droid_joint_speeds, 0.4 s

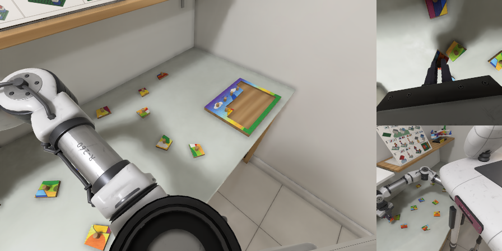R joints -31 107 -95 84 107 -87 72, 405 555 69, 1 1 -100, 66 -75 0, 11. Torso joints 482. Base. Camera 245 -13 508, 62 -11 -77, -18 -98 0

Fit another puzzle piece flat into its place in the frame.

[0.70, 0.05, 0.18, 0.74, 0.03, 0.05, 0.36, 1.00, -0.003, 0.000, 0.000, 0.000]
